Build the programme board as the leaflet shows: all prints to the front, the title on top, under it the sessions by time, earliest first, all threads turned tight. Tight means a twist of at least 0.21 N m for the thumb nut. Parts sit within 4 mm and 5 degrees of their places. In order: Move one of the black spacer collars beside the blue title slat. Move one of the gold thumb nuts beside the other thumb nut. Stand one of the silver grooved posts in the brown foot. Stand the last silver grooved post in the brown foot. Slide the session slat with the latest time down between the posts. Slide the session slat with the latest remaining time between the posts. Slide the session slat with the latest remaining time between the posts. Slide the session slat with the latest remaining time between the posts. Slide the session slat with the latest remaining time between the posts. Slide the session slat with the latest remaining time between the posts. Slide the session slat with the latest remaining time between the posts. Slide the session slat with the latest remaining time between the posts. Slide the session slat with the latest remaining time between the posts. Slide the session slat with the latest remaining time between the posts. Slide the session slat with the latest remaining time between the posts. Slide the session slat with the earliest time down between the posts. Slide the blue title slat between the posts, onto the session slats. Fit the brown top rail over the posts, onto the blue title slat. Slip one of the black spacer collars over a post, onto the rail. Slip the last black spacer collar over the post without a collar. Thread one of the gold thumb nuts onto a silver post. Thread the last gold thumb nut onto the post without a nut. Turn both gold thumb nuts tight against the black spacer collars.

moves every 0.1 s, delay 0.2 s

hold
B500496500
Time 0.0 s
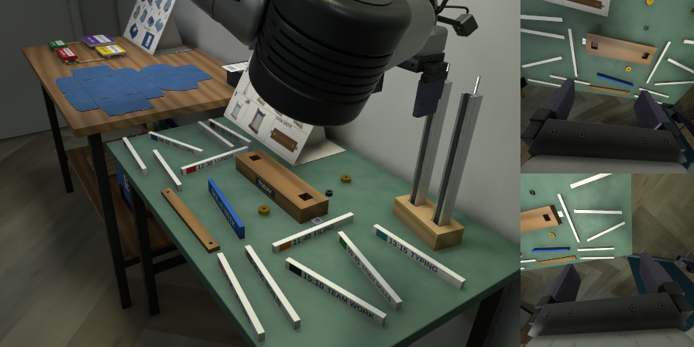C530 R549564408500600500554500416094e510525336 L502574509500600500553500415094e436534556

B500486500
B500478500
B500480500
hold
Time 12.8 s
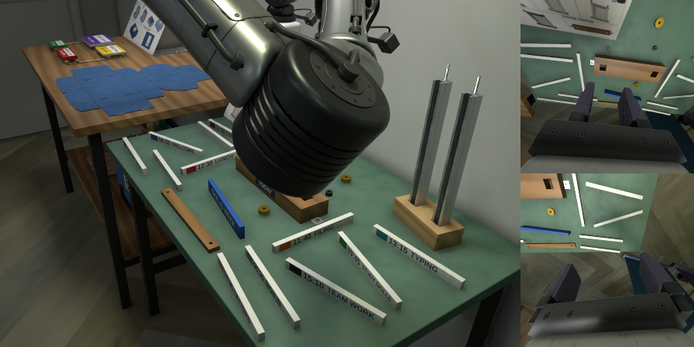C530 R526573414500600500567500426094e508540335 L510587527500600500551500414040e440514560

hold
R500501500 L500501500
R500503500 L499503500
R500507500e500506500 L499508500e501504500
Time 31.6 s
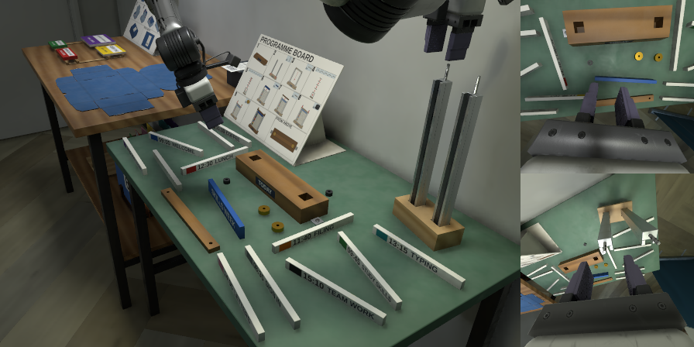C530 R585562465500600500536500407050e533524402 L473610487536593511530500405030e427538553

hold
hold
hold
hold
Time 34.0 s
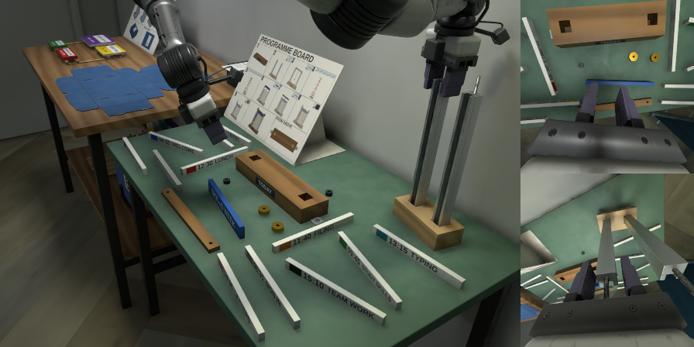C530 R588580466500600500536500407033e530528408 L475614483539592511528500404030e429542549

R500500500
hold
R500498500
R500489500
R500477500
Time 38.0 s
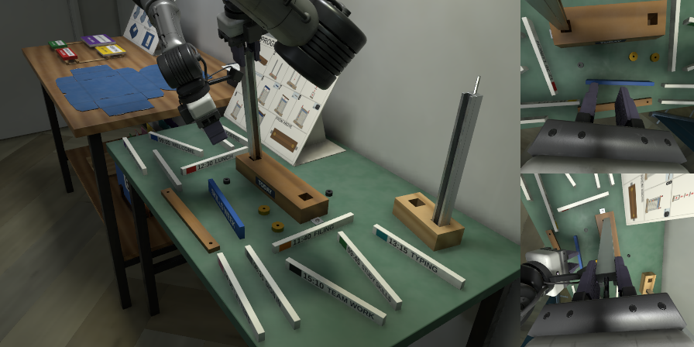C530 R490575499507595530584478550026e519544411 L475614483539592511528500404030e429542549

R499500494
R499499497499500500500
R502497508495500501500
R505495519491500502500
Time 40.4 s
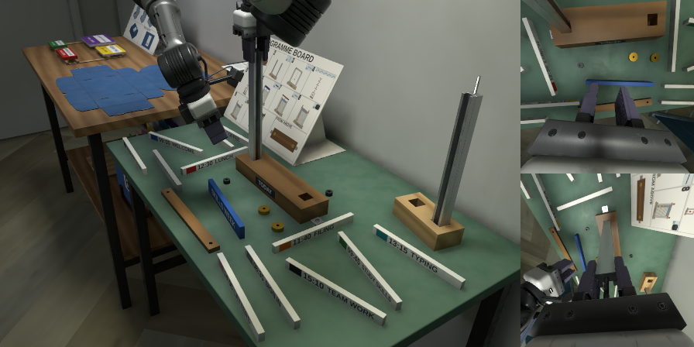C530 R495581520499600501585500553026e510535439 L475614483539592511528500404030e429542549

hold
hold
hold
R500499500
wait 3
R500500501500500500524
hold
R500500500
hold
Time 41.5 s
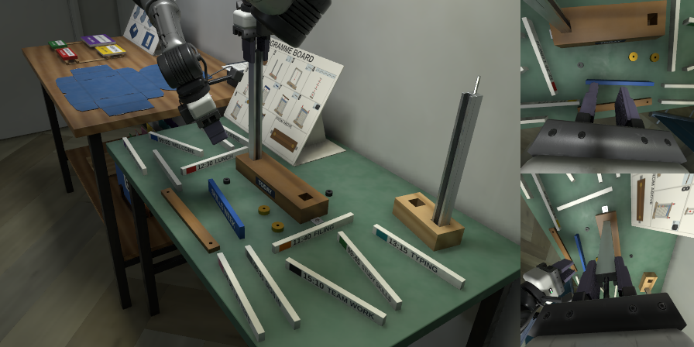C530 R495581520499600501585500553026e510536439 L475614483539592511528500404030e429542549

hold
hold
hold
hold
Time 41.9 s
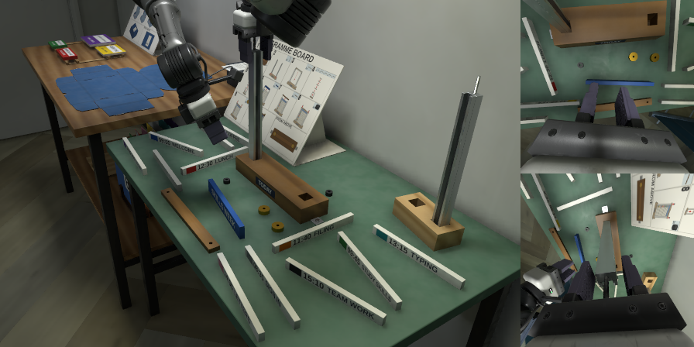C530 R495581520499600501585500553049e510536439 L475614483539592511528500404030e429542549

R500498500
R500488500
R500476500
R500464501
R503459498500502500500
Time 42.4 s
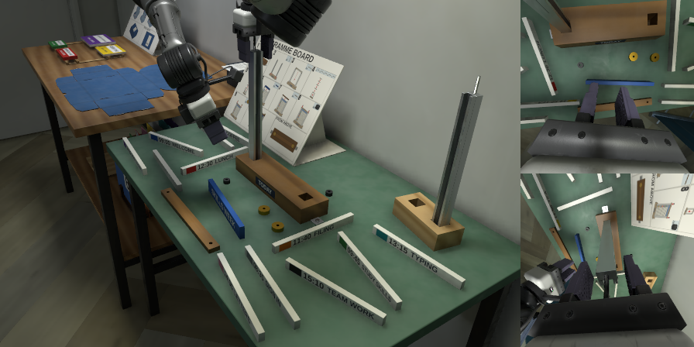C530 R495579520499600501585500553050e510535439 L475614483539592511528500404030e429542549

R515464488500508500500
R529475477499515500500e522490479
R542488467499522500500e529488467
R549497462500525500500e528493458
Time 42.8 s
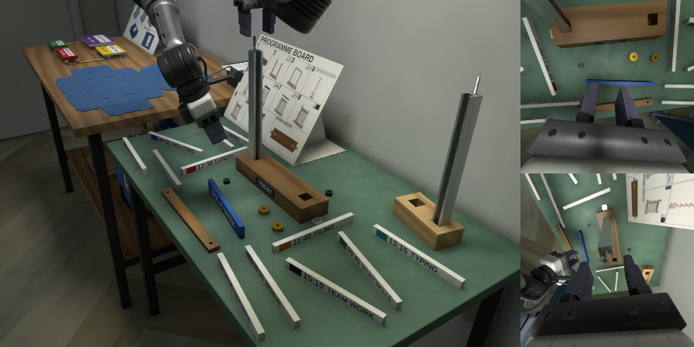C530 R499562517500600502589500546050e517529436 L475614484539592511528500404030e429542549

R552502459500527500500
R550502460499527500500
R551502460499527500500
R552502460500527500500
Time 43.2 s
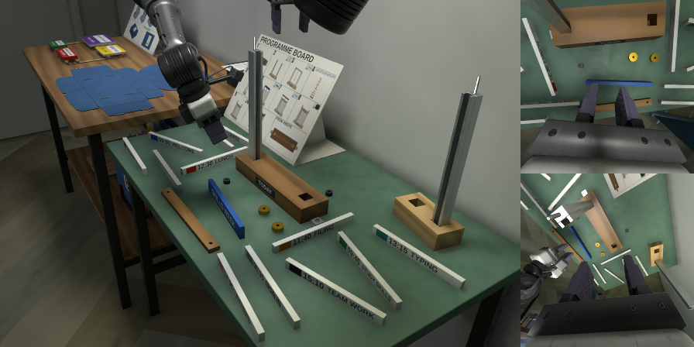C530 R519560501500600501599500511050e527528418 L475614483539592511528500404030e429542549

R552502459500527500500
R551502459499527500500
R551501460499527500500
R551501460500527500500
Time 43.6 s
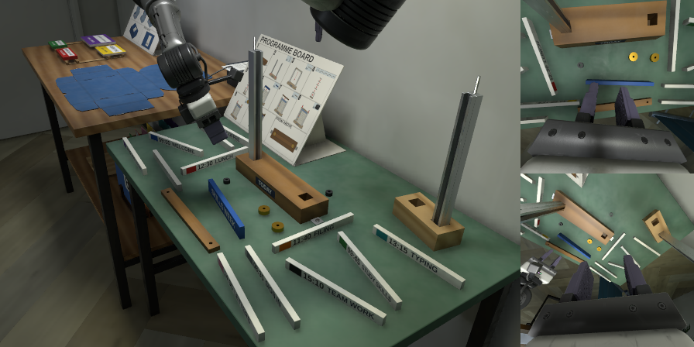C530 R541561485500600501596500472050e532528403 L475614483539592511528500404030e429542549

R551501460500527500500
R551502459500527500500
R551502460500527500500e505491480
R550502460499526500500
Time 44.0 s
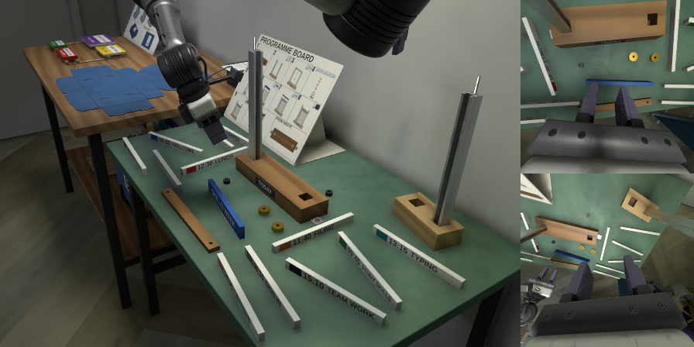C530 R560562470500600500581500441050e533527394 L475614483539592511528500404030e429542549

R548500462499525499500
R543500466500523499500
R532500475500517499500
R521501484500511500500
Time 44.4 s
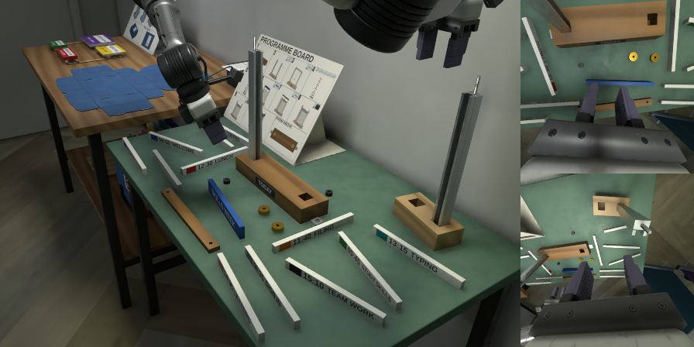C530 R584562452500600500549500413050e535522386 L475614483539592511528500404030e429542549

R510501493500505500500
hold
hold
hold
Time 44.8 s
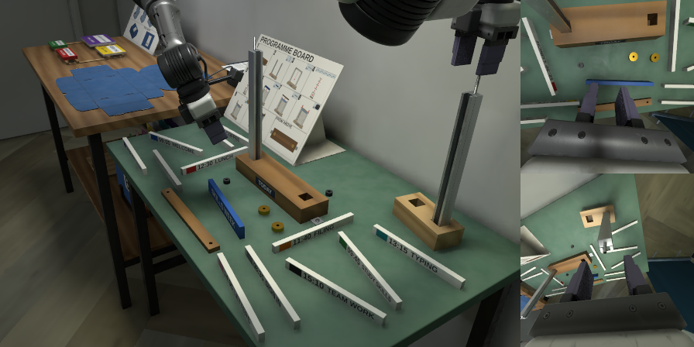C530 R592563446500600500536500407050e536521386 L475614483539592511528500404030e429542549

hold
hold
hold
R504511502
R508523504
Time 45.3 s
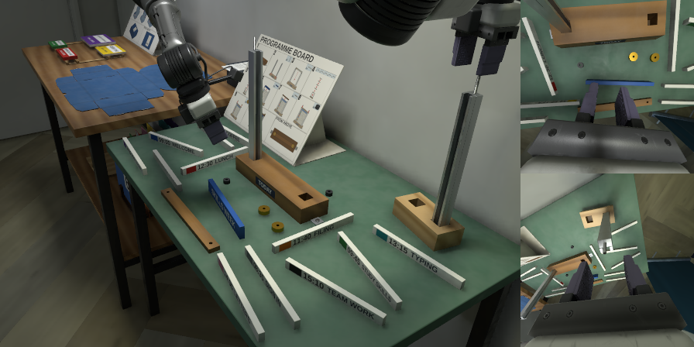C530 R592563446500600500536500407050e536521386 L475614483539592511528500404030e429542549

R507532503
R504533501
R501529500
R501523500
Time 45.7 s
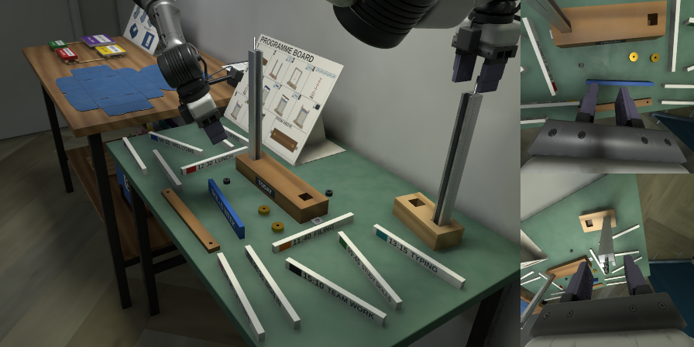C530 R594572447500600500536500407050e535523391 L475614483539592511528500404030e429542549

R501513500
R500505500
hold
hold
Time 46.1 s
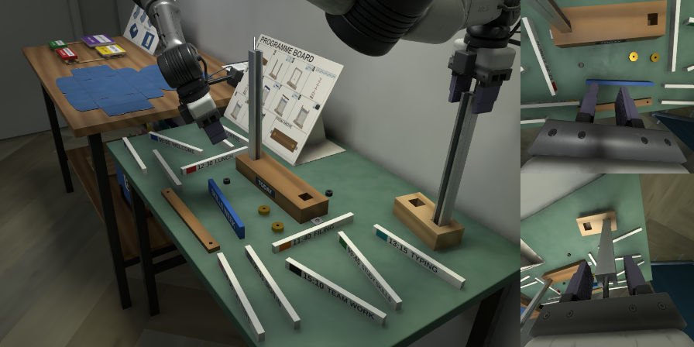C530 R595581447500600500536500407050e533526394 L475614483539592511528500404030e429542549

R500500500500501500460
R500500500500501500460
R500500500500500500460
hold
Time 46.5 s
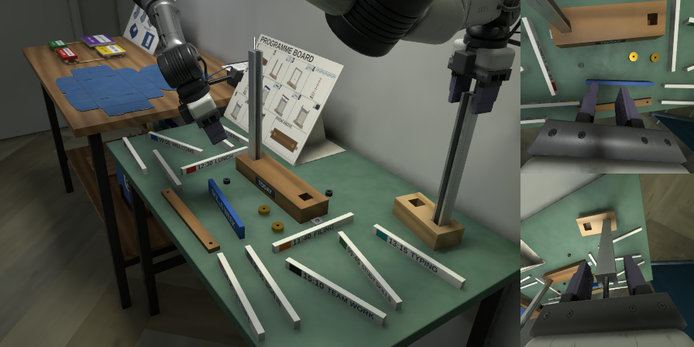C530 R595581447500600500535500406050e533526393 L475614483539592511528500404030e429542549

R500500500500500500460
R500500500500500500460
hold
hold
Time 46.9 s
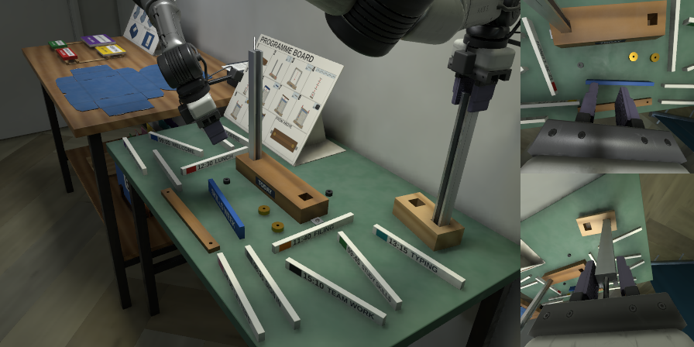C530 R595581447500600500535500406026e533526393 L475614483539592511528500404030e429542549

R500498500
R500488500
R500477500
R501467500
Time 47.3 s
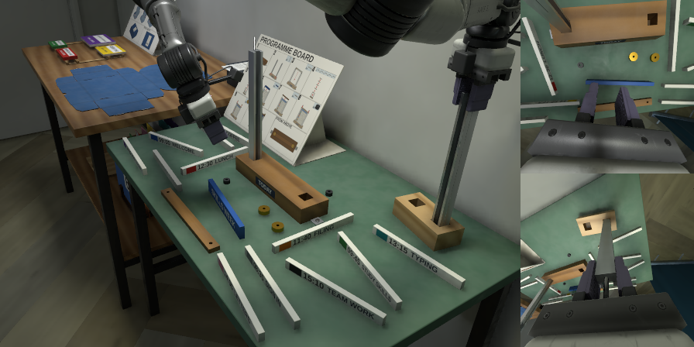C530 R594580447500600500536500407026e533526393 L475614483539592511528500404030e429542549

R499464501500502500500e506486492
R488468505498510501500e504490493
R476477509496520502500e501499496
R464490515495529504500e496509501
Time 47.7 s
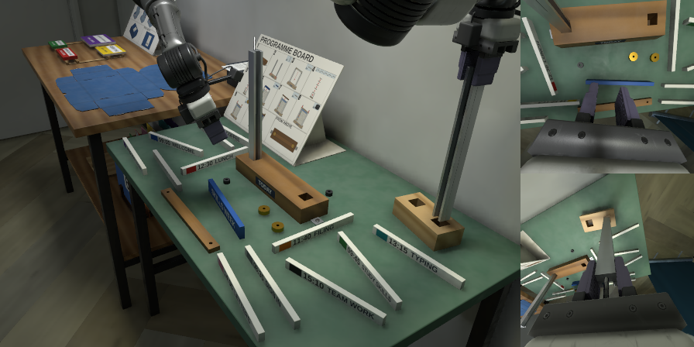C530 R594567447500600499533499406026e535522391 L475614483539592511528500404030e429542549

R458500518495534505500e493515505
R455505519495536507500e493514505
R454505519495536507500e497507501
R455504519496536507500e500501497
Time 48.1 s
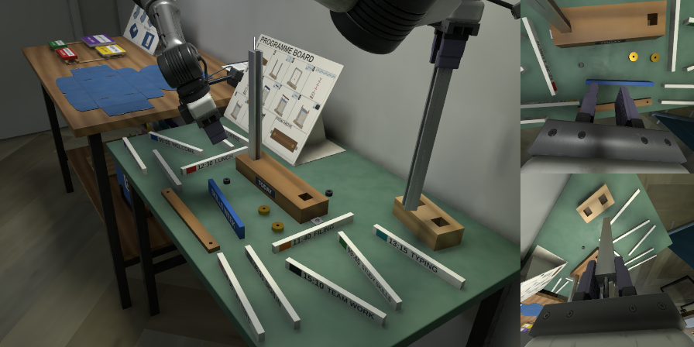C530 R579563453493600493491493401026e534525390 L475614483539592511528500404030e429542549

R455504519497536508500e501498494
R455504519499536509500e498503494
R456506519500535508500e494512496
R463510517500529507500
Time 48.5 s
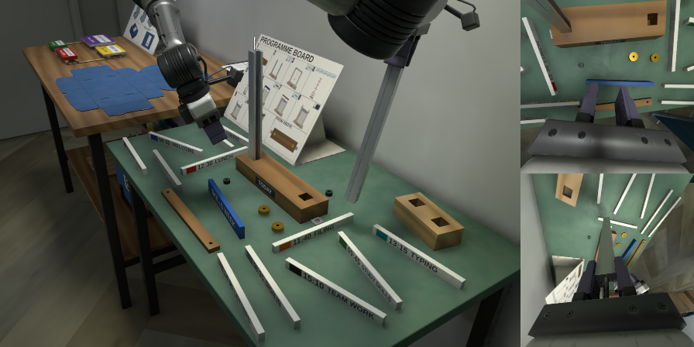C530 R557565462477597497439483422026e533527389 L475614483539592511528500404030e429542549

R472514513500522506500
R485515508500512503500
R495514503500505501500
R500509500
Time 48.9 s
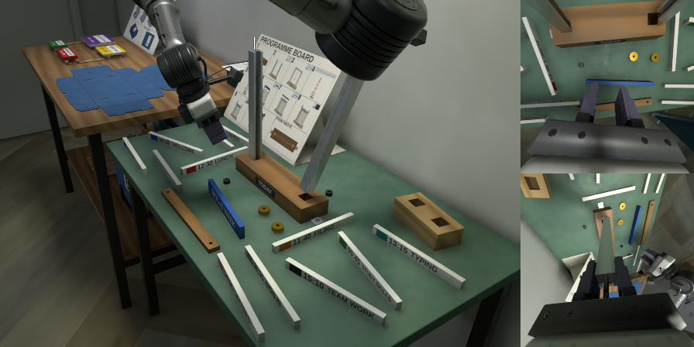C530 R545570467470595506419478445026e530532388 L475614483538592511528500404030e429542549

hold
R500500500
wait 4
R501499502501499501500
R501499503
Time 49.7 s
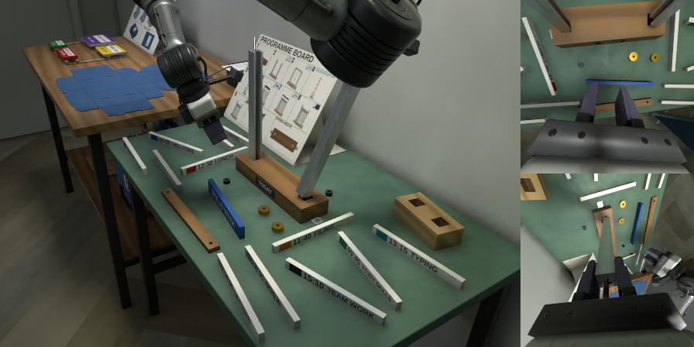C530 R545573467470595506418478447026e529534388 L475614483539592511528500404030e429542549

R501503503
R501507501
R501507500
R502503499
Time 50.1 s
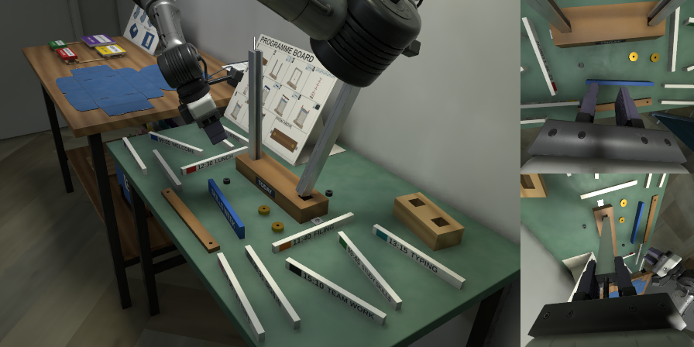C530 R545574468470595507419478446026e529534389 L475614483539592511528500404030e429542549

R504501499
R506500498
R506499498
R504499499500500499500
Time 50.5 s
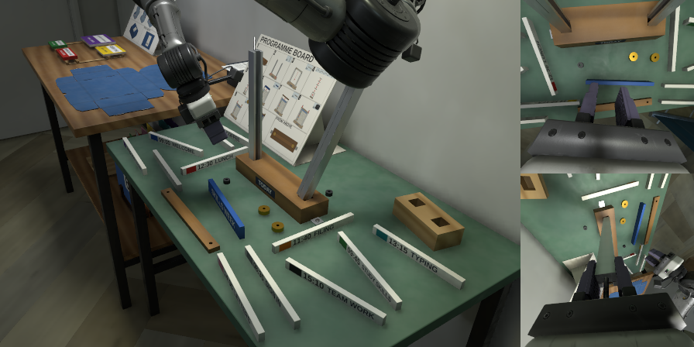C530 R546576468469595507419478446026e529535389 L475614483539592511528500404030e429542549

R493497502499500495500
R481495505498500491500
R475495507497500489500
R475496507498500489500
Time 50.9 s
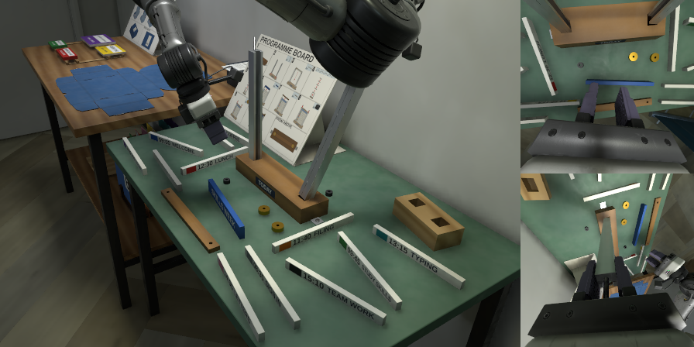C530 R545575468473596506418481446026e529535389 L475614483539592511528500404030e429542549

R474497507498500489500
R473498507498500490500
R473500507498500490500
R475501507498500491500
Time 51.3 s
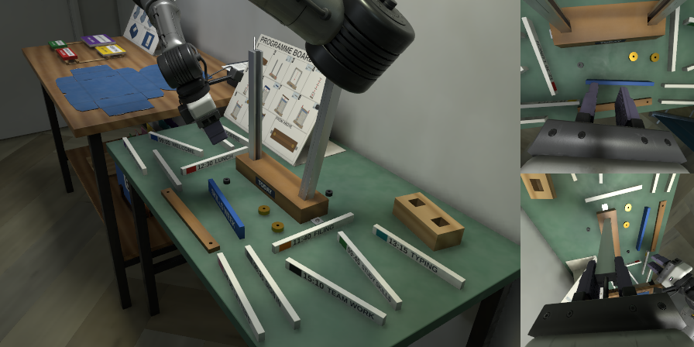C530 R533574471491600502416493446026e527537389 L475614483538592511528500404030e429542549

R483501505499500495500
R492501502500500498500
R497501500
R499501500e502498499
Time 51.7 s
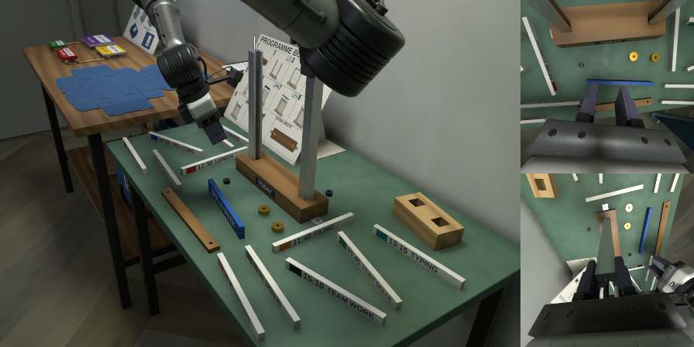C530 R525574473500600500415500447026e526539392 L475614483538592511528500404030e429542549

R500500501501500501500
hold
hold
hold
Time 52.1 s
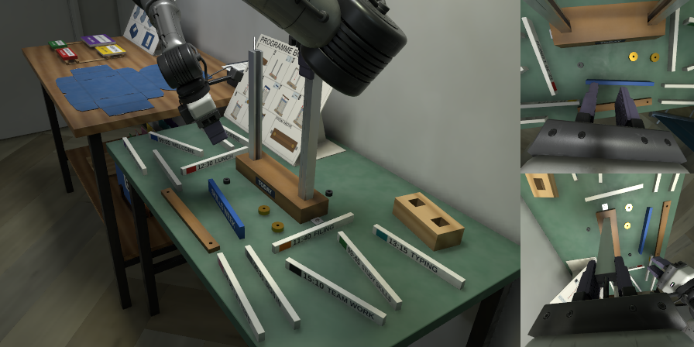C530 R525575472500600500415500447026e527538391 L475614483539592511528500404030e429542549

hold
R500507499
R500515498500500500500
R499518498
R500514499
R500508499499500500500
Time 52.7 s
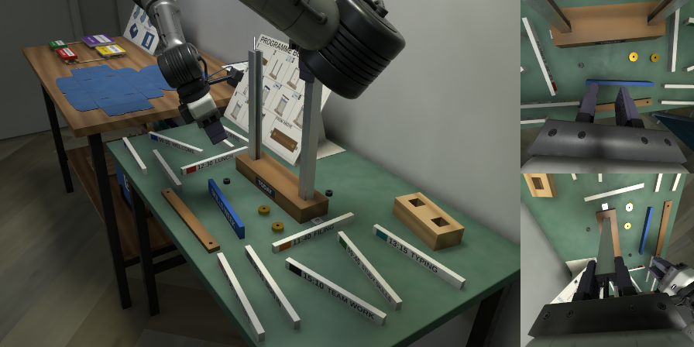C530 R525578472500600500415500447026e526540391 L475614483539592511528500404030e429542549

hold
hold
hold
R500500500500500500500
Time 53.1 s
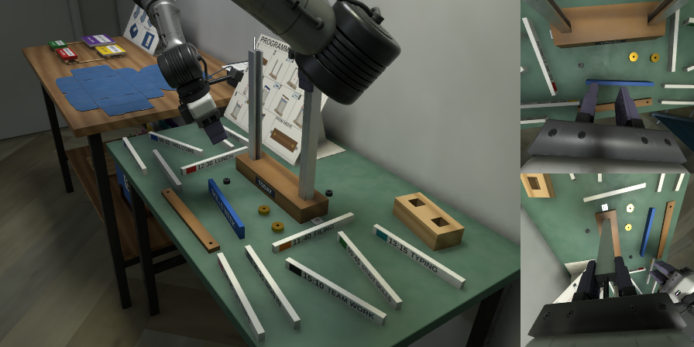C530 R525581472500600500415500447026e525541390 L475614483539592511528500404030e429542549

hold
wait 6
R500501499499500500524 L499503510499494502503
L498507522498487505500
R500501499499501499500 L496512537496477509500
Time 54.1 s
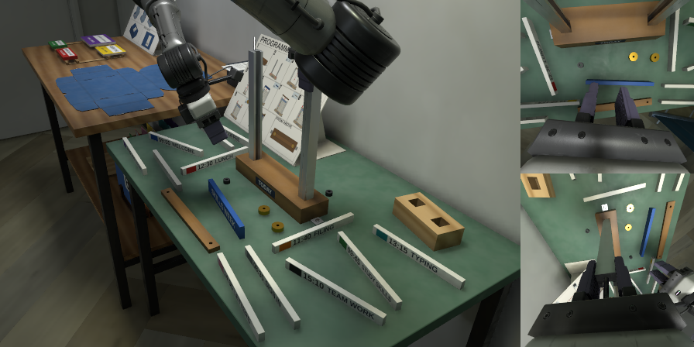C530 R525581472500600500415500447026e525541390 L475615484537592512531500405030e428542549

R500501500 L495515548493468512500e480496515
R500500501499500500500 L494518556491462513500e476494518
R500500501 L494519559489461512500e474495517
L494519559486460511500e472496516
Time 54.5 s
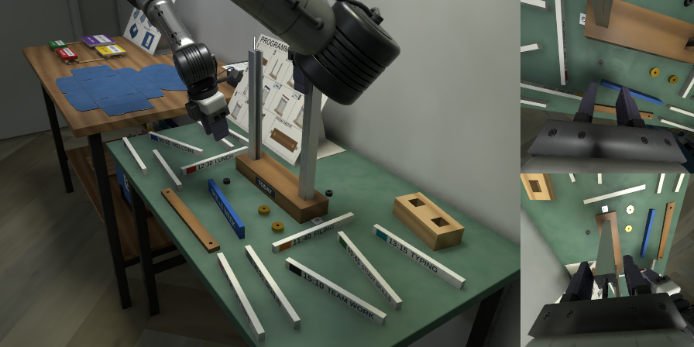C530 R525581472501600499415500447050e525541390 L473620500520597515562499422033e422542553

R500498499 L495518558485460509500e473496514
R500488500 L496518557484460506500e474497511
R500476500 L497518557483460503500e476499508
R500465500 L498518557483460501500e478502504
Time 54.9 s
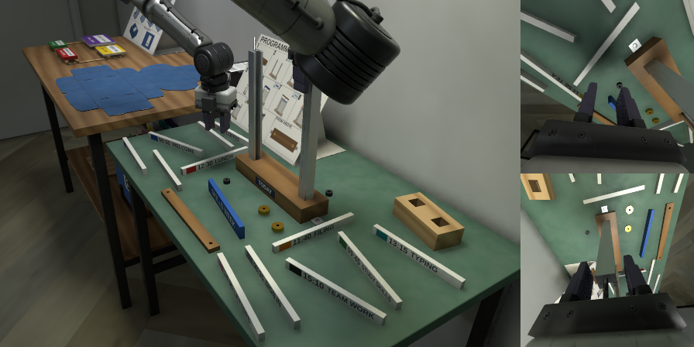C530 R525581472500600499415500447050e525541391 L470628525500600500595500470033e411540560

R502460499500498500500 L499518556484461499500e482505501
R507468494501487501500 L500516551485464497500
R513482488502475502500 L501513544488469495500
R519499481503463503500 L500510531491478496500
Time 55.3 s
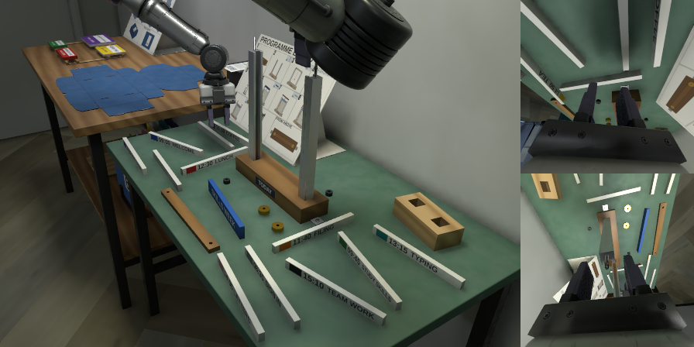C530 R525566472500600500417500444050e528536392 L469636549507597476596500528033e402541562

R522512477503455504500 L500507520495486497500
R522520474502452505500 L501504509498493498500
R520523472501452506500
R515528469501451506500
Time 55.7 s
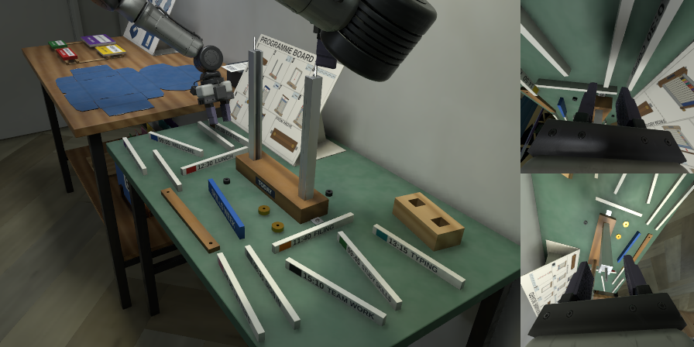C530 R535568462494600502468499405050e532530380 L469639561520593469584500555033e399544559

R510534466500451505500e498495477 L500500499500500500500
R503541462499452505500e496498478
R500546459498451505500e495501479
R498549457497451505500e494504482 L500500500
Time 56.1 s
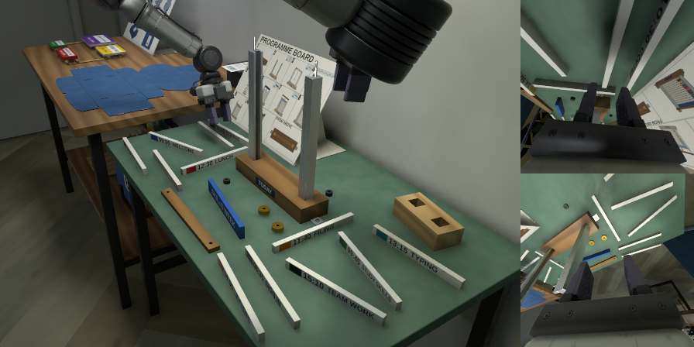C530 R539580450487599496529499404050e531528373 L469639561521593469583500555033e399544559

R498548457496451504500e494503484
R498547458496452503500
R499547457495452502500
R500547457495451501500
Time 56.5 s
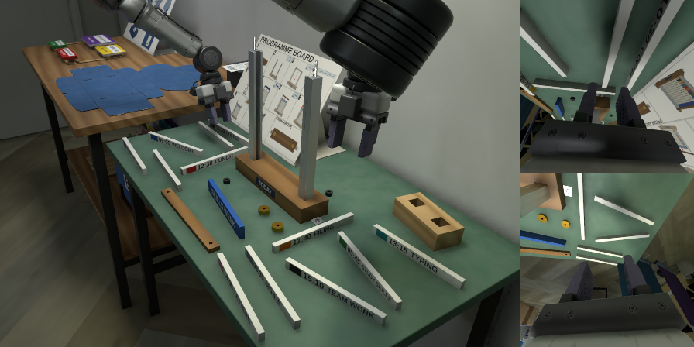C530 R539603430490597480589500454050e528530364 L469639561521593469583500555033e399544559

R500548458495451501500
R501548459494452500500
R501546461495453498500e493505492
R501540465496458498500
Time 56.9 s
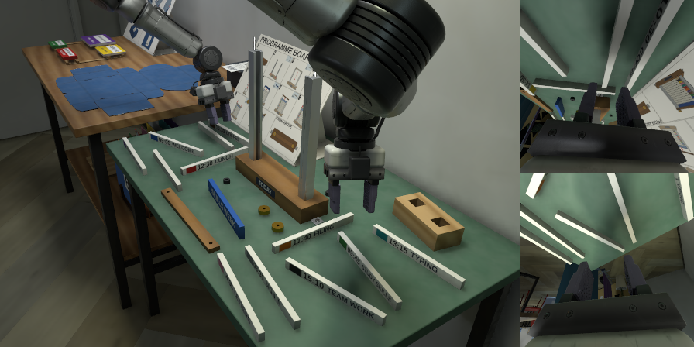C530 R539623412507595471597500523050e525533359 L469639561521593469583500555033e399544559

R500534470497464498500
R500525479498474498500
R500516487499484498500
R501507494499492499500
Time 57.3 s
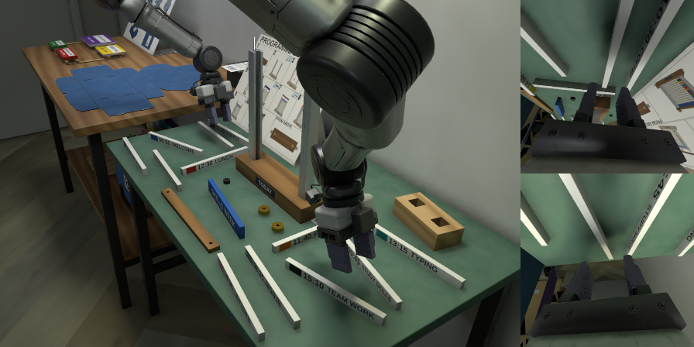C530 R540637400523594474575500566050e523534357 L469639561521593469583500555033e399544559

hold
hold
hold
hold
hold
